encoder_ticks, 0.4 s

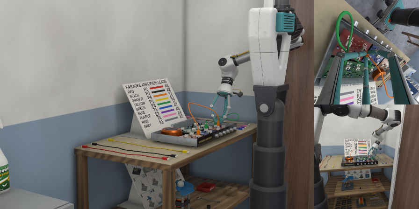R joints 60 78 -81 89 113 -67 -93, 444 -468 908, -3 46 -89, -7 89 46, 7, tips 0 -7 198, 10 4 199, -12 3 199. Torso joints 495. Base. Camera -606 1649 1345, 55 -82 -15, -83 -56 0
2725,2935,1125,3063,3330,1282,985,7,0,-7,198,10,4,199,-12,3,199,495,0,0,2048

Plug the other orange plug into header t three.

2732,2941,1109,3118,3246,1303,1065,0,0,-2,196,-3,-2,195,2,-1,194,495,0,0,2048
